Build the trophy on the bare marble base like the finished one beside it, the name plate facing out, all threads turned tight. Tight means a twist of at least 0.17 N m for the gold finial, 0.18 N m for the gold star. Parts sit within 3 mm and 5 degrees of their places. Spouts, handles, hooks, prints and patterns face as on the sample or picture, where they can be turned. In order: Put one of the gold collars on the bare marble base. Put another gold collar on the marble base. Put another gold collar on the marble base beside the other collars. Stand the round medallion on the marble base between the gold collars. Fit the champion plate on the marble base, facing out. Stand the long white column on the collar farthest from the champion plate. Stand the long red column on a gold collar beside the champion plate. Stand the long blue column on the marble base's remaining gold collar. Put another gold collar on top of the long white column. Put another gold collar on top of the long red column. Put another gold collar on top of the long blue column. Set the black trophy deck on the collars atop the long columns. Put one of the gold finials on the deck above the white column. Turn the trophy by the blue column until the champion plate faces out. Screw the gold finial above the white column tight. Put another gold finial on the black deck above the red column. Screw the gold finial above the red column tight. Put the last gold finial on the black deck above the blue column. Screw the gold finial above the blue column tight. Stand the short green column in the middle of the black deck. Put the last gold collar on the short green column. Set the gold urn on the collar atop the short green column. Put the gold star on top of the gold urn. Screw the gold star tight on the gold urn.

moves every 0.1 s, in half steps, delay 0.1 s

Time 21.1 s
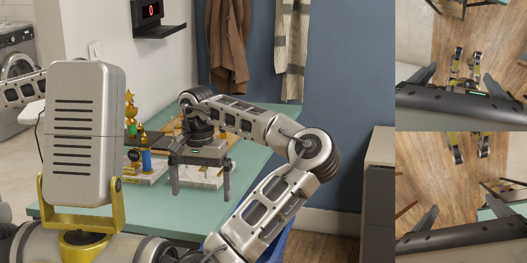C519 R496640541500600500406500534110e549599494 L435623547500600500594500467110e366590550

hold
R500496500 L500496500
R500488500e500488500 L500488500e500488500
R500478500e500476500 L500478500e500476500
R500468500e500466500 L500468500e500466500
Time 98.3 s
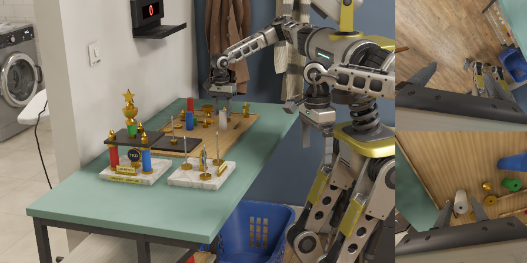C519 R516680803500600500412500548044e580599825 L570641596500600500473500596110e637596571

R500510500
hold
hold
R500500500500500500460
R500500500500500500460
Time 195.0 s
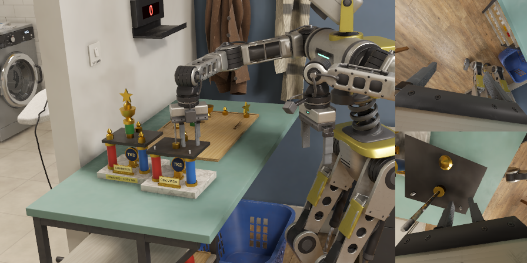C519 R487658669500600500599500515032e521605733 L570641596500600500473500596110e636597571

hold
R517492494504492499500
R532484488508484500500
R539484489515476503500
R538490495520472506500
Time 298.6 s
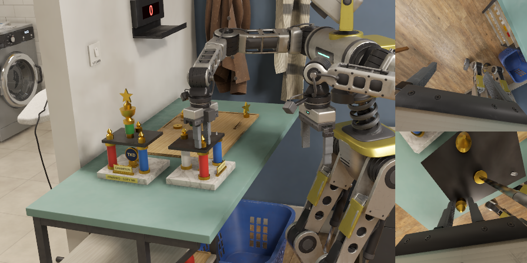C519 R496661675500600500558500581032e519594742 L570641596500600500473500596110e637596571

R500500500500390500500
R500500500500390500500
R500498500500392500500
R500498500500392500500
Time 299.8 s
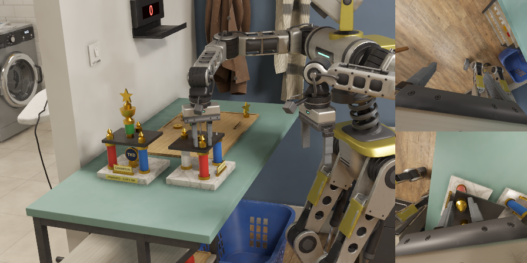C519 R497661675500600500403500474032e519597743 L570640596500600500473500596110e637595571

R500500500500390500500
R500498500500390500500
R500500500500390500500
R500500500500390500500
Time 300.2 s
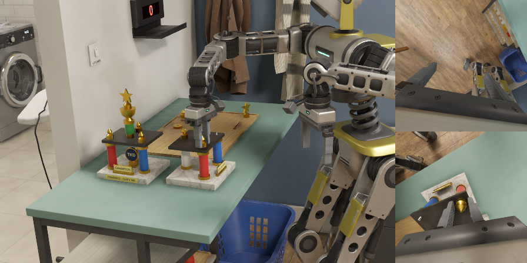C519 R497661675500600500453500412032e519597743 L570641596500600500473500596110e637595571

R500500500500390500500
R500500500500392500500
R500500500500392500500
R500500500500398500500
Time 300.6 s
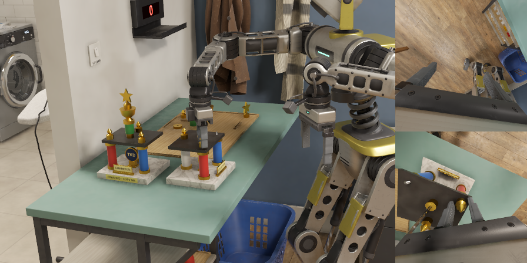C519 R497661675500600500533500405032e519598743 L570641596500600500473500596110e637595571

R500500500500436500500
R500498500500476500500
hold
R500500500500500500468
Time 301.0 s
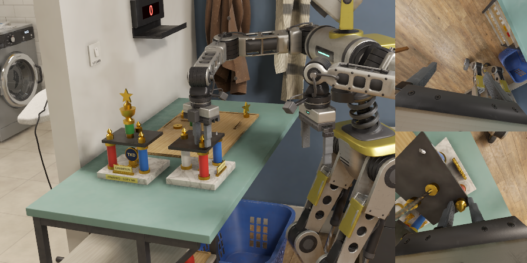C519 R497661675500600500574500432032e519598743 L570641596500600500473500596110e637595571

hold
hold
hold
R500500500500508500500
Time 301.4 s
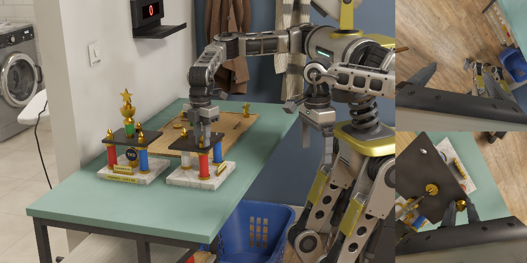C519 R496661675500600500574500432023e519598743 L570641596500600500473500596110e637595571

R500500500500546500500
R500500500500586500500
R500500500500606500500
R500500500500610500500e500494500 Le500502500
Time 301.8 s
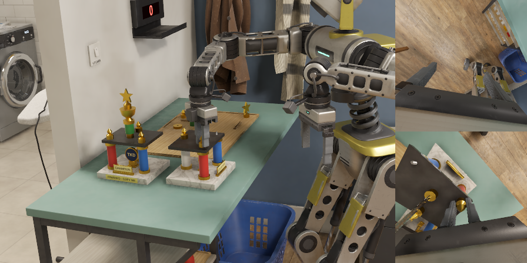C519 R496661675500600500548500412023e519598743 L570641596500600500473500596110e637595571

R500500500500610500500
R500500500500610500500
R500500500500610500500
R500500500500610500500
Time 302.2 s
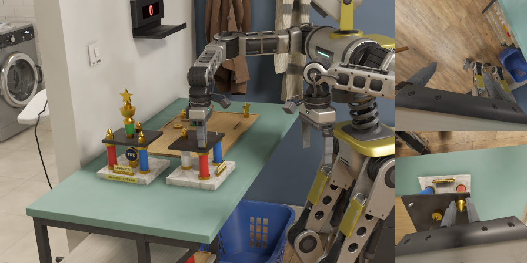C519 R496661675500600500468500405023e519597743 L570641596500600500473500596110e637595571

R500502500500608500500
R500502500500608500500
R500502500500610500500e502492502
R500502500500610500500
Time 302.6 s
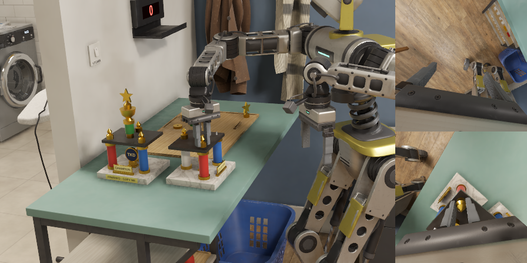C519 R496661675500600500409500458023e519597743 L570641596500600500473500596110e637595571

R500502500500610500500
R500502500500610500500
R500502500500610500500
R500502500500610500500
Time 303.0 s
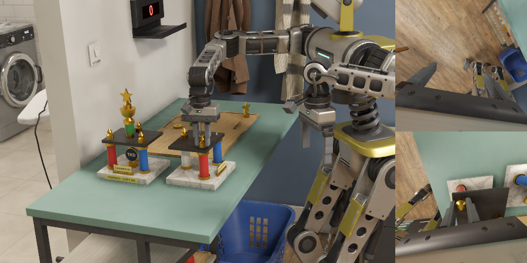C519 R496661675500600500407500538023e519596743 L570641596500600500473500596110e637596571

R500502500500610500500
R500502500500610500500
R500502500500610500500
R500502500500610500500e502488498
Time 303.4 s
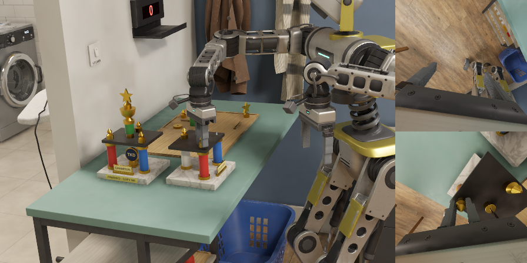C519 R496661675500600500465500594023e519595743 L570641596500600500473500596110e637596571

R502502500500608500500
R502502500500608500500
R502502500500610498500
R502502500500608498500
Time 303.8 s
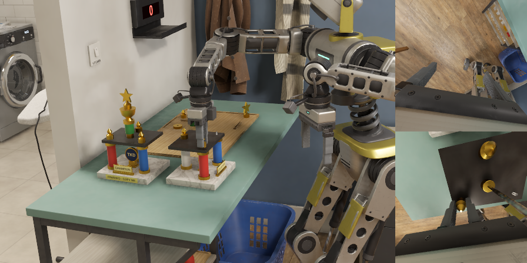C519 R496661675500600500544500590023e519593743 L570641596500600500473500596110e636597571

R500502500500598500500
R500502500500584500500
R500502500500560498500
R500502500500538500510
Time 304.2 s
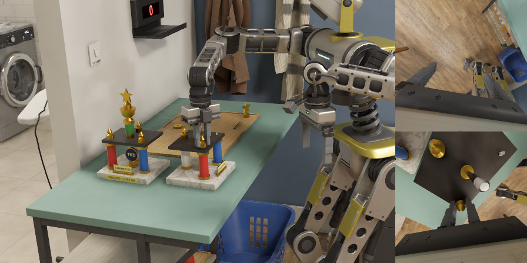C519 R496661675500600500593500538023e519592742 L570641596500600500473500596110e636597571

R500502500500518500509
R500500498
hold
hold
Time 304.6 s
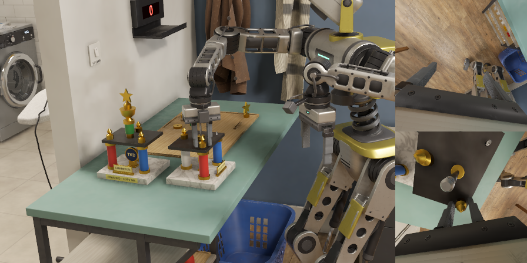C519 R496661675500600500598500521032e519592742 L570641596500600500473500596110e636597571

hold
R500498500500454500500
R500498500500410500500
R500500500500392500500
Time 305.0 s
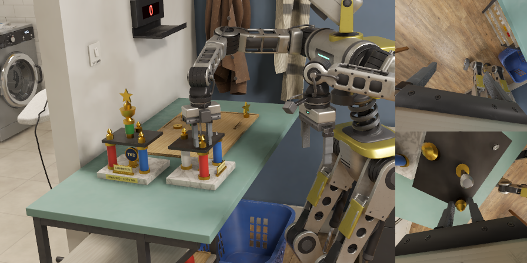C519 R497661675500600500590500543032e519593742 L570641596500600500473500596110e636597571

R500500502500390500500
R500500500500390500500
R500500500500392500500
R500500500500392500500
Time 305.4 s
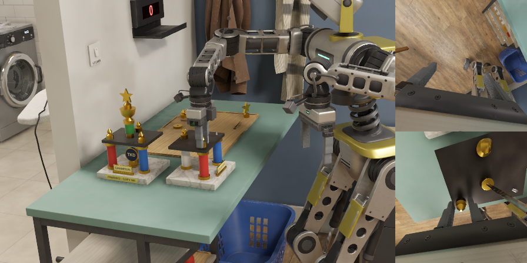C519 R497661675500600500531500595032e519594742 L570641596500600500473500596110e636597571

R500500500500390500500
R500500500500390500500
R500500500498390500500
R500500500498390500500e498500502
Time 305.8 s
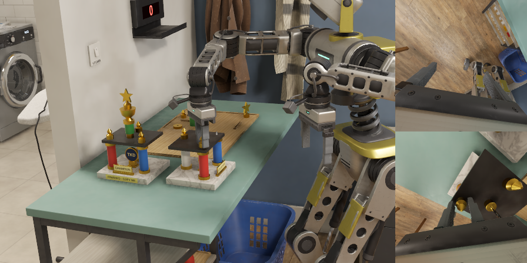C519 R497661675500600500452500587032e519596742 L570641596500600500473500596110e636597571

R500500500500390500500
R500500500500390502500
R500504500500392500500
R498500500500392500500
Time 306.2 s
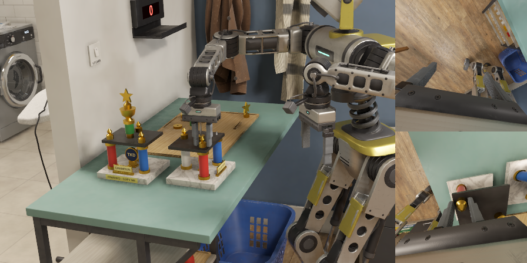C519 R497661675500600500403500524032e519596743 L570641596500600500473500596110e637595571

R500500500500390500500
R500498500500390500500
R500498500500390500500
R500500500500390500500
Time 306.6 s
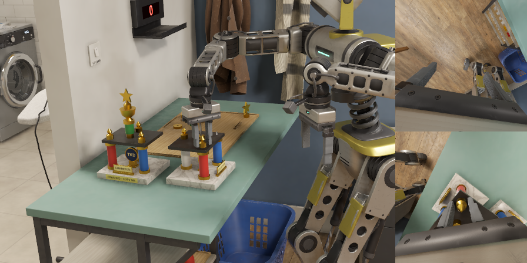C519 R497661675500600500416500446032e519597743 L570641596500600500473500596110e637595571

R500502500500390500500
R500500500500392500500
R500500500500392500500
R500500500500390500500
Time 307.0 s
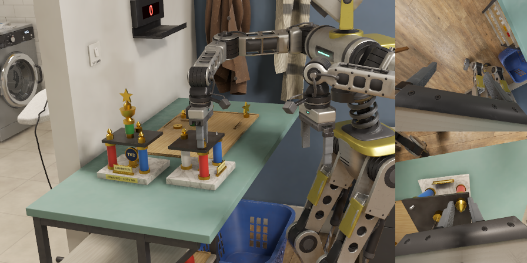C519 R496661675500600500482500402032e519597743 L570641596500600500473500596110e637595571

R500500500500390500500
R500500500500390500500
R500500500500398500500
R500500500500436500500
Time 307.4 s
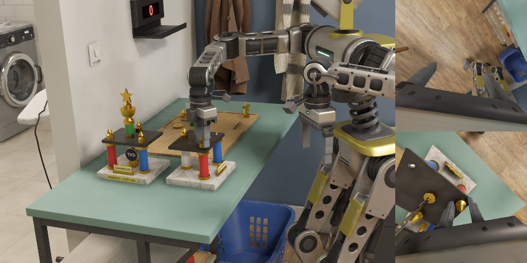C519 R497661675500600500559500420032e519598743 L570641596500600500473500596110e637595571

hold
R500500500500496500500
R500500500500500500468
hold
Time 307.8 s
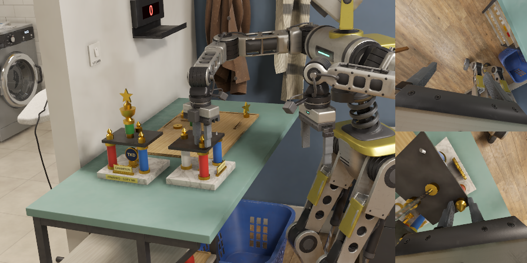C519 R497661675500600500574500432031e519598743 L570641596500600500473500596110e637595571

hold
hold
R500500500500508500500
R500500500500546500500
R500500500500586500500
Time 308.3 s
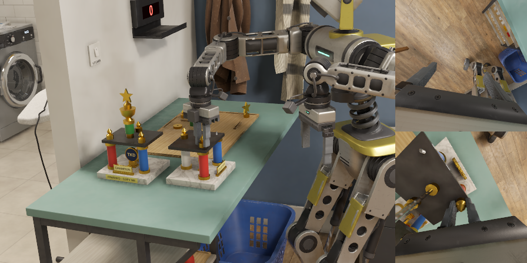C519 R496661675500600500572500431023e519598743 L570641596500600500473500596110e637595571

R500500500500604500500
R500500500500608500500e500492498 Le500502500
R500500500500610500500
R500500500500610500500
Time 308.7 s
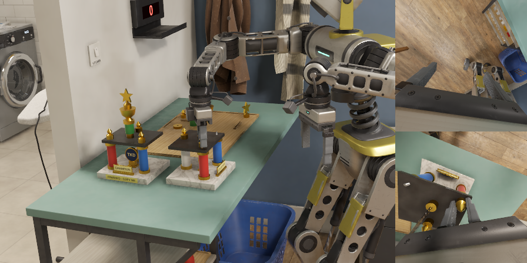C519 R496661675500600500509500400023e519598743 L570641596500600500473500596110e637595571

R500500500500610500500
R500500500500610500500
R500500500500610500500
R500500500500610500500
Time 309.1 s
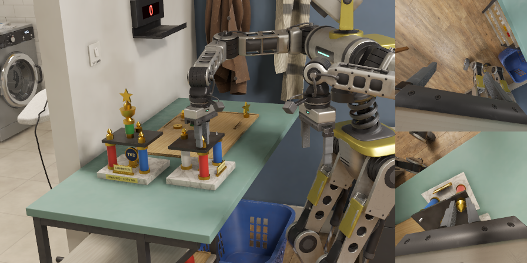C519 R496661675500600500433500425023e519597743 L570641596500600500473500596110e637595571

R500500500500610500500
R500500500500610500500
R500500500500610500500e500492500 Le500502500
R500500500500610500500
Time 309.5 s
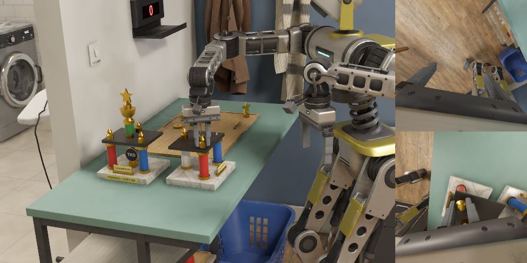C519 R496661675500600500400500498023e519597743 L570641596500600500473500596110e637595571

R500500500500610500500
R500500500500608500500
R500500500500608500500
R500500500500610500500
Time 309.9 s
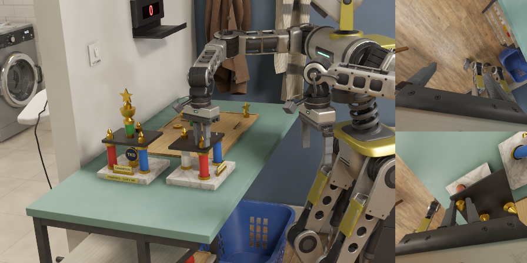C519 R496661675500600500430500571023e519596743 L570641596500600500473500596110e637596571

R500500500500610500500
R500500500500610500500e502488500
R500500500500610500500 Le500504500
R500500500500610500500
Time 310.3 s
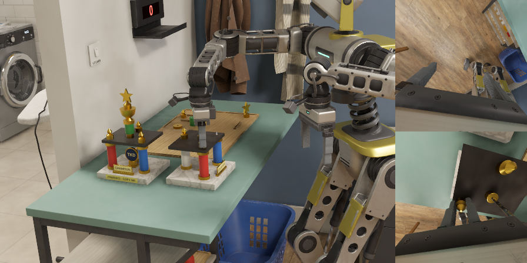C519 R496661675500600500504500600023e519595742 L570641596500600500473500596110e636596571

R500500500500610500500
R500500500500608500500
R500500500500598500500
R500500500500584500500
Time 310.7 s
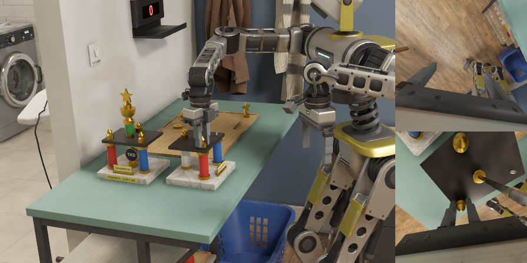C519 R496661675500600500576500565023e519593742 L570641596500600500473500596110e637596571

R500500500500560500500
R500500500500538500510
R500500500500518500509
hold
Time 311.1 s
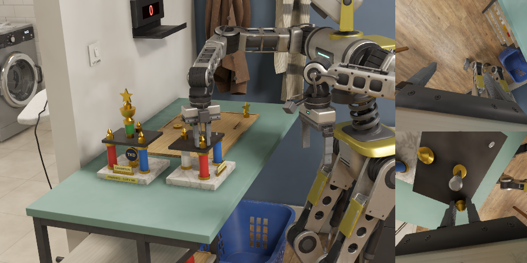C519 R496661675500600500597500523033e519592742 L570641596500600500473500596110e637596571

hold
hold
hold
R500502500500454500500
R500502500500410500500
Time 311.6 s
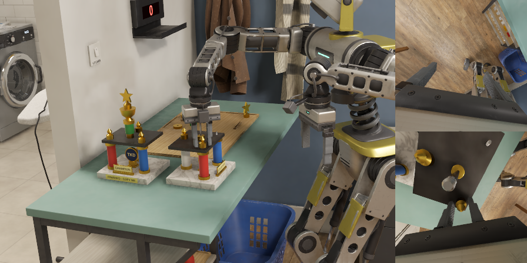C519 R496661675500600500597500525032e519592742 L570641596500600500473500596110e637596571

R500500500500392500500
R500500500500390500500
R500500500500390500500
R500500500500392500500
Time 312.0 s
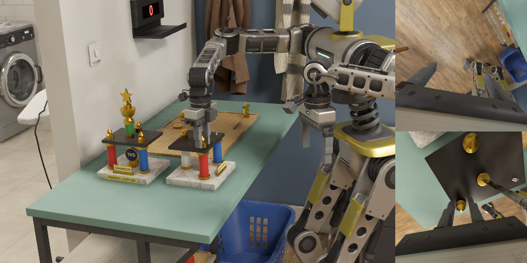C519 R496661675500600500549500587032e519594742 L570641596500600500473500596110e637596571

R500500500500392500500
R500500500500390500500
R500500500498390500500
R500500500498390500500
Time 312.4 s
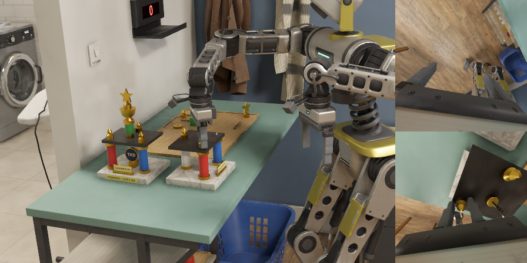C519 R496661675500600500470500596032e519595742 L570641596500600500473500596110e637596571

R500500500500390500500
R500500500500390500500
R500500500500390500500
R500500500500390502500
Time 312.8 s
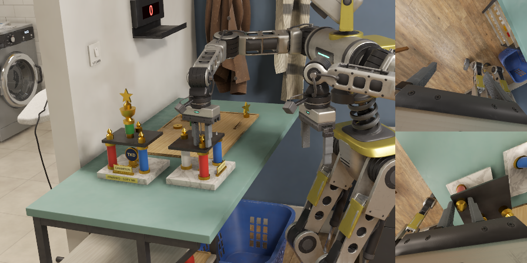C519 R496661675500600500410501543032e519596743 L570641596500600500473500596110e637596571

R500500500500392500500
R500500500500392500500
R500500500500390500500
R500500500500390500500
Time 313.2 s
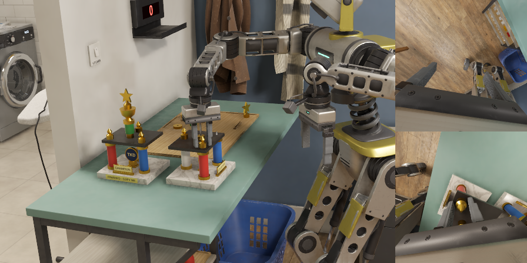C519 R496661675500600500407500464032e519597743 L570641596500600500473500596110e637596571

R500500500500390500500
R500500500500390500500
R500500500500390500500
R500500500500392500500
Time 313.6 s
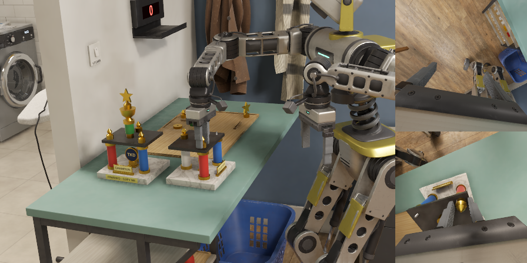C519 R497661675500600500463500407032e519598743 L570641596500600500473500596110e637596571

R500500500500392500500
R500500500500390500500
R500500500500390500500
R500500500500398500500
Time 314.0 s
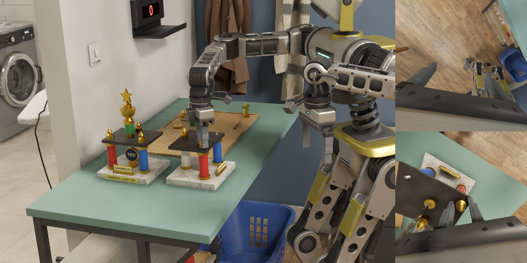C519 R496661675500600500542500409032e519598743 L570641596500600500473500596110e637596571

R500500500500436500500
R500500500500476500500
hold
R500500500500502500468
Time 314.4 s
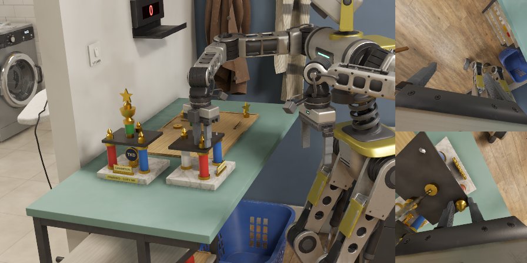C519 R496661675500600500574500433032e519599743 L570641596500600500473500596110e637596571

hold
R500500500500500500500
hold
R500500500500508500500
R500500500500546500500e500494500
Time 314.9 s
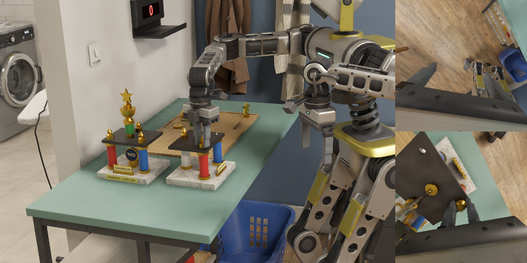C519 R496661675500600500574500432023e519599743 L570641596500600500473500596110e637596571

R500502500500586500500
R500502500500606500500
R500502500500608500500
R500502500500608500500
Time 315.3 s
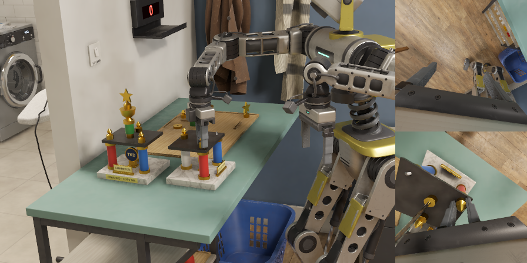C519 R496661675500600500529500404023e519598743 L570641596500600500473500596110e637596571

R500502500500610500500
R500502500500610498500e500492498 Le500502500
R500502500500610498500
R500502500500610500500
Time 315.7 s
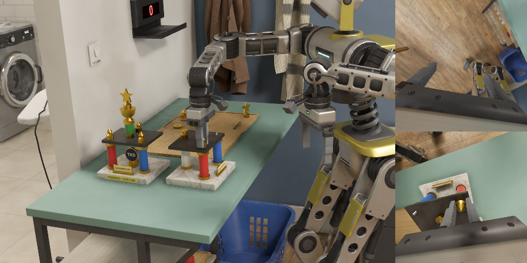C519 R496661675500600500450500413023e519597743 L570641596500600500473500596110e637596571

R500502500500610500500
R500502500500610500500
R500502500500610500500
R500502500500610500500
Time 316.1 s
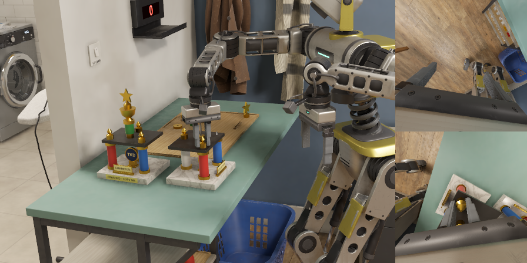C519 R496661675500600500403500478023e519597743 L570641596500600500473500596110e637596571

R500502500500610500500
R500502500500608500500
R500502500500608500500
R500502500500610500500
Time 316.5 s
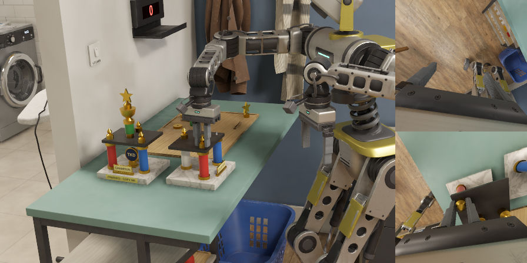C519 R496661675500600500417500556023e519596743 L570641596500600500473500596110e637596571

R500502500500610500500
R500502500500610498500e502490498
R500502500500610498500 Le500500500
R500502500500610500500e500496498
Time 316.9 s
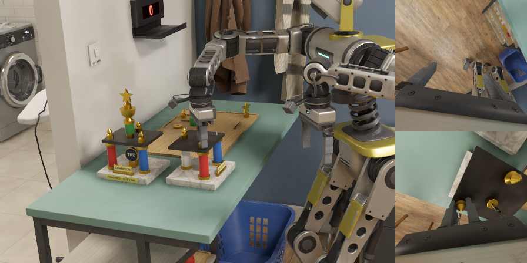C519 R496661675500600500484500599023e519595743 L570641596500600500473500596110e636597571

R500502500500610500500
R500502500500610500500
R500502500500608500500
R500502500500598500500
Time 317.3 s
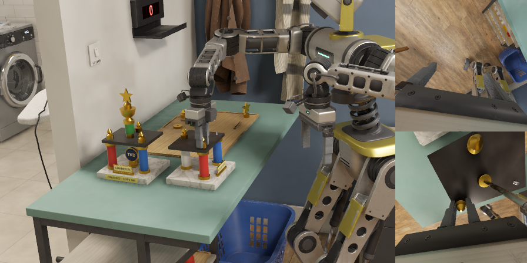C519 R496661675500600500561500579023e519594743 L570641596500600500473500596110e637596571

R500502500500584498500
R500502500500560498500
R500502500500538500510
R500502500500518500509
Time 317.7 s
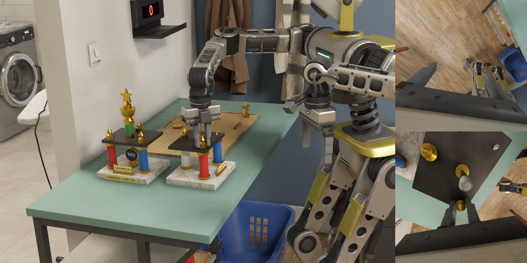C519 R496661675500600500596500529023e519594742 L570641596500600500473500596110e637596571

hold
hold
hold
hold
R500498500500454500500
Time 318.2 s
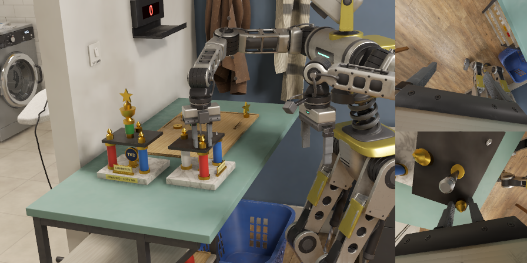C519 R496662675500600500598500521032e519594742 L570641596500600500473500596110e637596571

R500498500500410500500
R500498500500392500500
R500500500500390500500
R500500500500390500500
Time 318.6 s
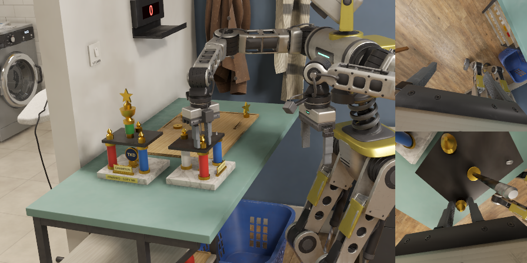C519 R496661675500600500573500568032e519594743 L570641596500600500473500596110e637596571

R500500500500390500500
R500500500500390502500
R500500500500392502500
R500500500500392500500
